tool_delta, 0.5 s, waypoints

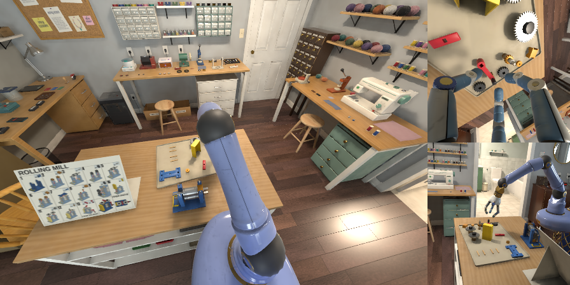R 18 630 629, 15 95 29, 67 -31 68, 39, tips 0 -41 147, 19 10 147, -16 10 146. Base. Camera 784, 0 72 70, 100 0 0

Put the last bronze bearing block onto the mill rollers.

R531561550492508583501t500500500i500500500m501499500 B500500500
